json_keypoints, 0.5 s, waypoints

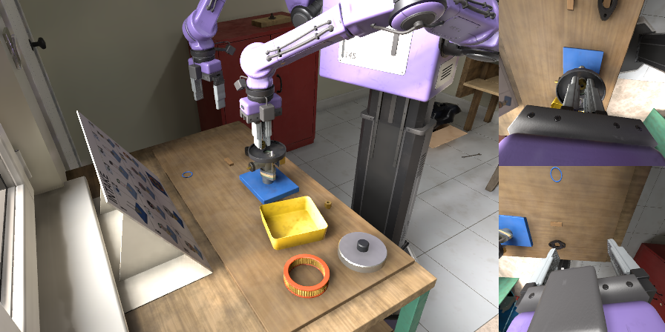R 415 -354 193, 0 0 -100, 0 -100 0, 94. L 436 -114 146, 0 0 -100, -94 35 0, 14. Base. Camera 1010 464 606, -56 -62 -55, -71 70 -6
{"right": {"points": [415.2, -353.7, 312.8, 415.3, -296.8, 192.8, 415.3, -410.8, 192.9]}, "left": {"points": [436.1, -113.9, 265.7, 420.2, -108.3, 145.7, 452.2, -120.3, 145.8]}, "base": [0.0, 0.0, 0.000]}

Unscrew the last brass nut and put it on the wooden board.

{"right": {"points": [416.0, -353.5, 312.7, 416.0, -296.5, 192.7, 416.0, -410.5, 192.7]}, "left": {"points": [436.2, -114.5, 266.2, 430.3, -122.8, 146.2, 442.7, -106.8, 146.2]}, "base": [0.2, 0.0, 0.000]}
